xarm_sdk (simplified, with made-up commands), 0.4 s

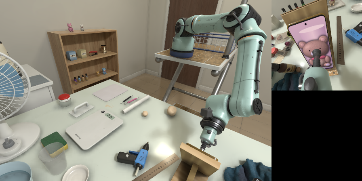R 934 320 96, 87 2 -49, 0 -100 -4, 0. Camera 1268 334 471, -68 -56 -48, -64 77 2
arm.set_servo_cartesian([933.5, 319.6, 95.9, -175.4, -60.5, -4.1])
arm.set_gripper_position(0)

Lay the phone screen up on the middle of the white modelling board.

arm.set_servo_cartesian([921.5, 316.9, 118.7, -175.5, -60.5, -4.0])
